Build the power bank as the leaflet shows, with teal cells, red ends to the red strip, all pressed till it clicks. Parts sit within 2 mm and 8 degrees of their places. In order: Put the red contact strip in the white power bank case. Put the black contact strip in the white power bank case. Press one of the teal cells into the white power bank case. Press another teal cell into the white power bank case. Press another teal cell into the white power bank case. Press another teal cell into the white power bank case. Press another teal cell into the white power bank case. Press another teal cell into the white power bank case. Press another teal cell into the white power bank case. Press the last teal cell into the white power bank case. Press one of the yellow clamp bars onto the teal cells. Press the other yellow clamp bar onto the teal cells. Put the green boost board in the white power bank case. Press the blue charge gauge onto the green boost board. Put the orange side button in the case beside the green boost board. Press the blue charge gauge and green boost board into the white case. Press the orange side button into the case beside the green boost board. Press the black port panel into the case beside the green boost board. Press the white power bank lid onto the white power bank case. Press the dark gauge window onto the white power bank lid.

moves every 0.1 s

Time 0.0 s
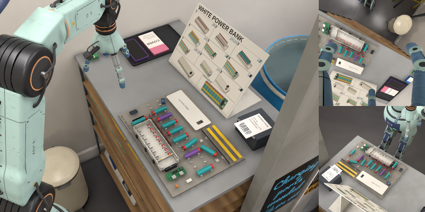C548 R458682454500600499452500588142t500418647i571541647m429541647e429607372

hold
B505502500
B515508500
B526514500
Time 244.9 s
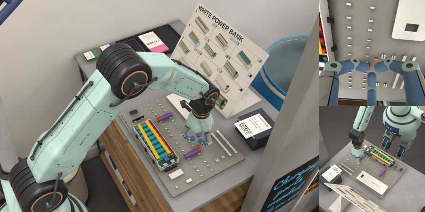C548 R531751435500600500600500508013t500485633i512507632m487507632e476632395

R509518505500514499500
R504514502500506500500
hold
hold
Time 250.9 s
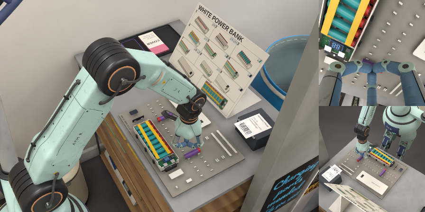C548 R518750426501600500584499554003t500491633i508505633m492505633e469624391

R473500482499467501500
R472500481499466501500
R472500481500467500500
R472500481500467500500
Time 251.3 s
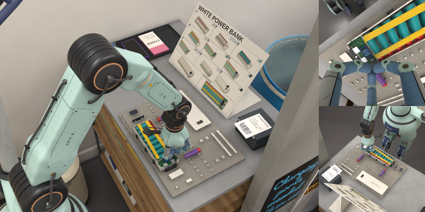C548 R506750418501600500547499588003t500491633i508505633m492505633e463618386

R473500482499467501500
R475501483499469501500
R481506487500477500500
R488511492500485500500
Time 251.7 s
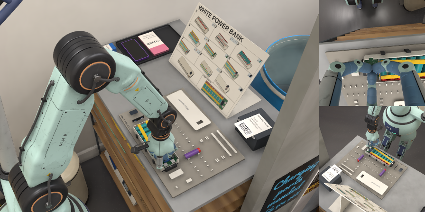C548 R496751411500600501505499600003t500491633i508505633m492505633e458614383

R495508497
R498503499499498501500
hold
hold
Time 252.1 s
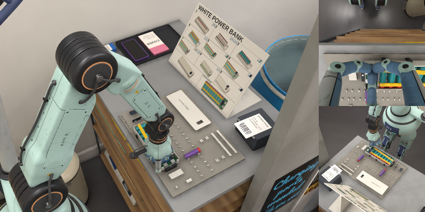C548 R494753410500600500499500600003t500491633i508505633m492505633e459615384

R500501500
R500502500
R500502500
R500502500
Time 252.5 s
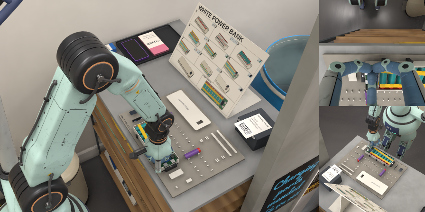C548 R494753410499600500499500600003t500491633i508505633m492505633e459615384

R500502500i494495494m505497496
R500502500
R500502500
hold
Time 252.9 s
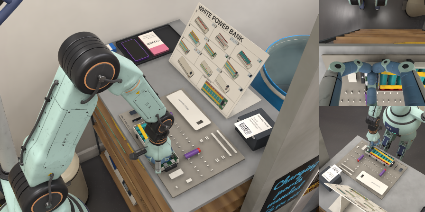C548 R494754410499600500499500600003t500491633i508505633m492505633e460616384

hold
R500501500
R500502500
R500502500
R500502500
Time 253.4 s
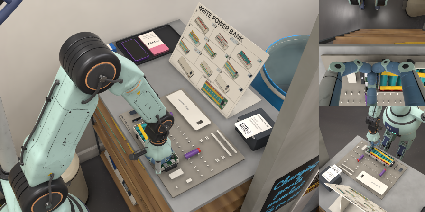C548 R494755410499600500499500600003t500491633i508505633m492505633e460616385

hold
hold
R500501500
R500502500
hold
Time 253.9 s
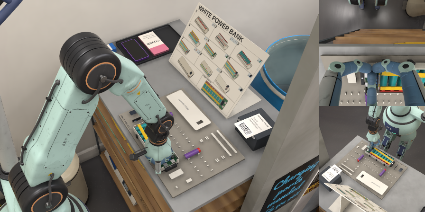C548 R494755410500600500499500600003t500491632i508505633m492505633e461616385

R500503500
hold
hold
hold
R500503500
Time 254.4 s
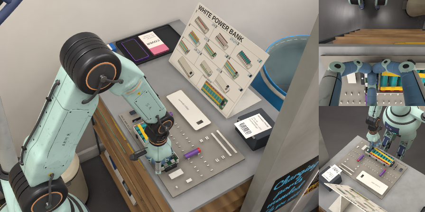C548 R494755410500600500499500600003t500491632i508505632m492505632e461616385

R500504500
hold
hold
R500505500
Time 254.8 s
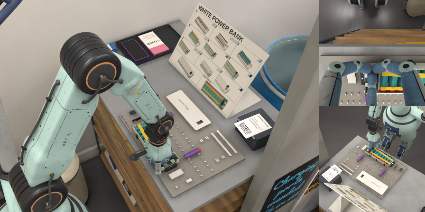C548 R494755410500600500499500600003t500491632i508505632m491505632e461616385

hold
Ri495495496m505497497
hold
R500505500
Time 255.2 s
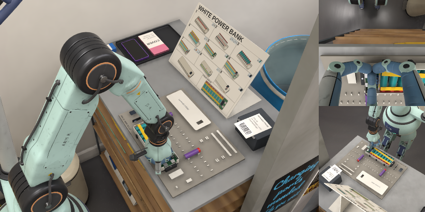C548 R494755410500600500499500600003t500491631i508505632m491505632e461616385

hold
hold
R500506500
hold
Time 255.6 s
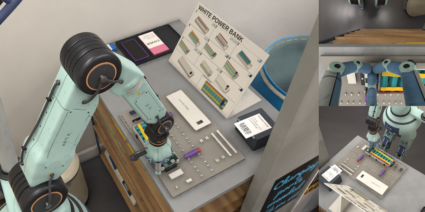C548 R494755410500600500499500600003t500491631i509505631m491505632e461616385

hold
R500505500
R500503500
R500502500
R500501500
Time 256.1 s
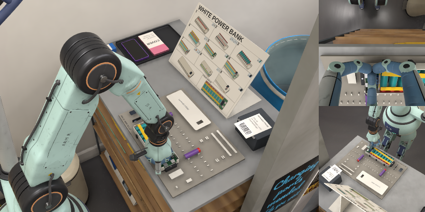C548 R494755410500600500499500600003t500491631i509505632m491505632e461616385

hold
R500501500
hold
hold
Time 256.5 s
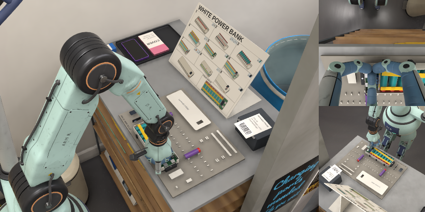C548 R494755410500600500499500600003t500491632i509505632m492505632e461616385

Rt500502499i497497498m503498498
Rt500500499i499500500m501500500
Rt500498500i502501500m498501500
Rt500495500i504502500m496502500
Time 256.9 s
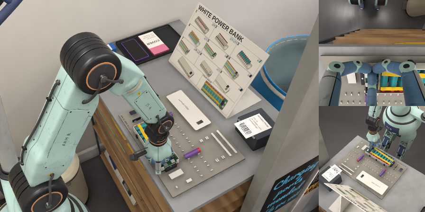C548 R494755410500600500499500600005t500490631i509505631m491505632e461616385

Rt500495500i505503500m495503500
hold
Rt500498501
Rt500498501i501501501
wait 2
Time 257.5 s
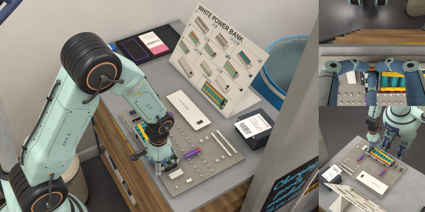C548 R494756410499600500499500600016t500484632i514508632m486508632e461616385

R500499500
R500497500
R500493500
R500490500
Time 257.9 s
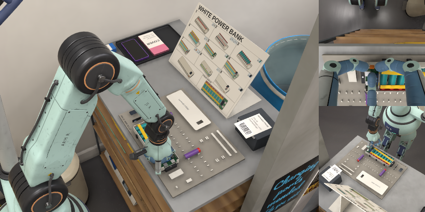C548 R494753410499600500499500600016t500484632i514508632m486508632e460616384

R500490500
hold
hold
hold
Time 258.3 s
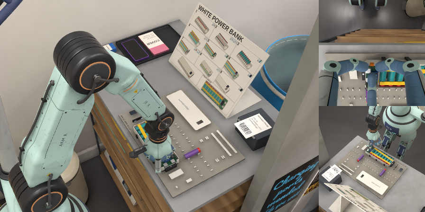C548 R494752410499600500499500600016t500484632i514508632m486508632e458614383

R500500500500507500500
R500500500500514500500
R501500500500521500500
R501500500500527500500
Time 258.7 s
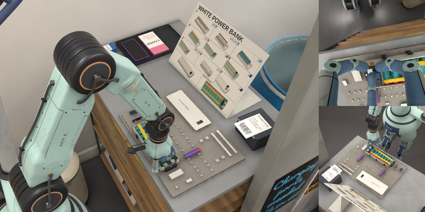C548 R494751410499600500523500597016t500484632i514508632m486508632e458614383

R501500500500531500500
R500501500500532500500
R500501500500532500500
R500500500500531500500
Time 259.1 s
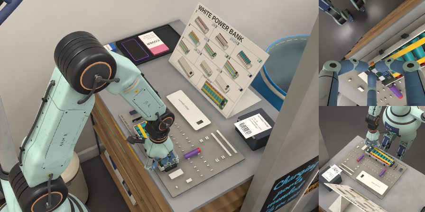C548 R495752410500600500566501576016t500484632i514508632m486508632e458615383

R501500500500532500500
R501500500501532500500
R500500500501531500500
R500500500500528500500
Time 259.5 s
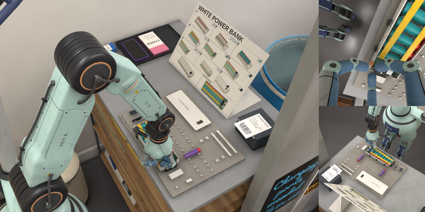C548 R495752410500600500593500537016t500484632i514508632m486508632e458615383

R500500500500522500500
R500501500500516500500
R500500500500509500500
hold
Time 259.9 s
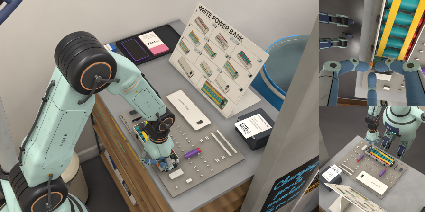C548 R495752410500600500598500518016t500484632i514508632m486508632e458615383

hold
hold
R501501501500496498500t500501500i499499500m501499500
R503501501501493497500
R504502502502489496500
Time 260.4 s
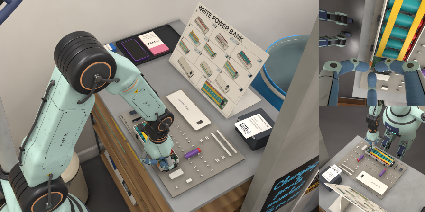C548 R495752410502600501597498523014t500485633i513508633m487508632e458615383

R505502503502486495500
R505502503502484494500
R504502502502485494500
R503502502502489495500
